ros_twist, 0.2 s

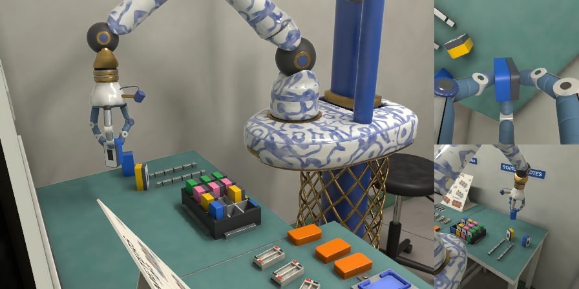R 588 -50 169, 9 13 -99, 97 20 11, 29, tips 0 -23 146, 20 12 146, -19 11 146. Base. Camera 791 946 553, -41 -83 -38, -89 46 -4

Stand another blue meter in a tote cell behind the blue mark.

twist: {linear: {x: -0.162, y: 0.194, z: 0.002}, angular: {x: -0.02, y: -0.01, z: 1.70}}
gripper: {position: 0.015}
thumb: {thumb_x: 0.000, thumb_y: 0.000, thumb_z: 0.000}
index: {index_x: 0.000, index_y: 0.000, index_z: 0.000}
middle: {middle_x: 0.000, middle_y: 0.000, middle_z: 0.000}
cmd_vel: {linear: {x: 0.000, y: 0.000}, angular: {z: 0.00}}
